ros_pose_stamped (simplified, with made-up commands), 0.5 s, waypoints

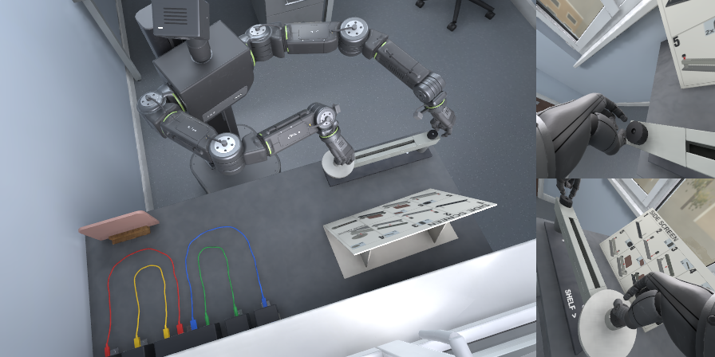R 534 187 154, 0 1 -100, 99 16 1, 0, tips 26 40 96, 13 67 105, 5 37 59, -8 34 53, -18 34 47. L 666 514 131, 1 1 -100, -92 -39 -1, 0, tips 3 -41 96, 12 -68 105, 6 -37 59, -9 -34 53, -18 -33 49. Base. Camera 784 -252 1135, -33 19 -92, 62 78 -6
right_pose: {position: {x: 0.5344, y: 0.1874, z: 0.1540}, orientation: {x: -0.647, y: -0.763, z: -0.005, w: 0.002}}
right_gripper: {position: 0.0000}
right_thumb: {thumb_x: 0.0261, thumb_y: 0.0404, thumb_z: 0.0964}
right_index: {index_x: 0.0127, index_y: 0.0672, index_z: 0.1054}
right_middle: {middle_x: 0.0050, middle_y: 0.0367, middle_z: 0.0588}
right_ring: {ring_x: -0.0082, ring_y: 0.0342, ring_z: 0.0532}
right_little: {little_x: -0.0183, little_y: 0.0337, little_z: 0.0469}
left_pose: {position: {x: 0.6665, y: 0.5137, z: 0.1312}, orientation: {x: -0.835, y: 0.551, z: -0.001, w: 0.004}}
left_gripper: {position: 0.0000}
left_thumb: {thumb_x: 0.0034, thumb_y: -0.0411, thumb_z: 0.0962}
left_index: {index_x: 0.0124, index_y: -0.0676, index_z: 0.1052}
left_middle: {middle_x: 0.0058, middle_y: -0.0372, middle_z: 0.0585}
left_ring: {ring_x: -0.0085, ring_y: -0.0338, ring_z: 0.0534}
left_little: {little_x: -0.0180, little_y: -0.0327, little_z: 0.0486}
base: {forward: 0.0000, left: 0.0000, turn_left: 0.000}

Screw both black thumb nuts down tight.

right_pose: {position: {x: 0.5315, y: 0.1823, z: 0.1505}, orientation: {x: -0.645, y: -0.764, z: -0.001, w: 0.002}}
right_gripper: {position: 0.0349}
right_thumb: {thumb_x: 0.0123, thumb_y: 0.0068, thumb_z: 0.1043}
right_index: {index_x: 0.0122, index_y: 0.0693, index_z: 0.1053}
right_middle: {middle_x: 0.0050, middle_y: 0.0366, middle_z: 0.0626}
right_ring: {ring_x: -0.0082, ring_y: 0.0340, ring_z: 0.0550}
right_little: {little_x: -0.0179, little_y: 0.0331, little_z: 0.0494}
left_pose: {position: {x: 0.6647, y: 0.5066, z: 0.1265}, orientation: {x: -0.835, y: 0.550, z: 0.001, w: 0.000}}
left_gripper: {position: 0.0396}
left_thumb: {thumb_x: 0.0153, thumb_y: -0.0039, thumb_z: 0.1044}
left_index: {index_x: 0.0125, index_y: -0.0689, index_z: 0.1053}
left_middle: {middle_x: 0.0048, middle_y: -0.0362, middle_z: 0.0624}
left_ring: {ring_x: -0.0086, ring_y: -0.0338, ring_z: 0.0550}
left_little: {little_x: -0.0176, little_y: -0.0328, little_z: 0.0488}
base: {forward: -0.0005, left: -0.0007, turn_left: -0.002}
